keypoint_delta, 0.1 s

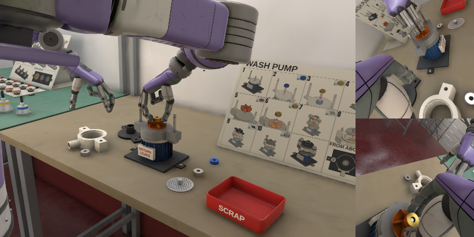R -50 288 825, 2 100 0, -98 2 18, 26, tips 15 27 124, 24 66 126, 7 69 125, -10 43 56. L -259 294 914, 0 100 0, -100 0 1, 96, tips 15 10 123, 23 -104 125, 6 -104 125, -10 -40 66. Base. Camera 416, 1 33 94, 100 -3 0

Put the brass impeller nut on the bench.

R500498500492501478501500522t500499500i500503500m500500500r500499504 L500500500t500500500i500500500m500500500r500500500 B500500500
